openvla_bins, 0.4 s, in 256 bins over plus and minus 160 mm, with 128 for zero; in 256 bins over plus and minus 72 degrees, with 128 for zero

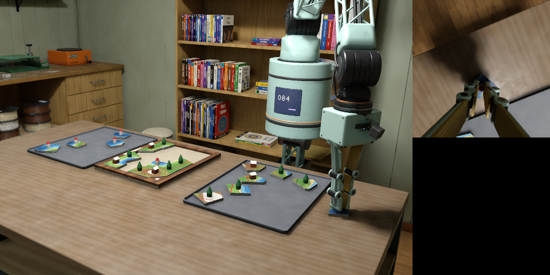R 346 161 1065, -2 95 30, -89 12 -44, 13. Camera 1298, 2 -96 -29

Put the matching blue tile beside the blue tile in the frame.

123 119 128 128 128 128 1
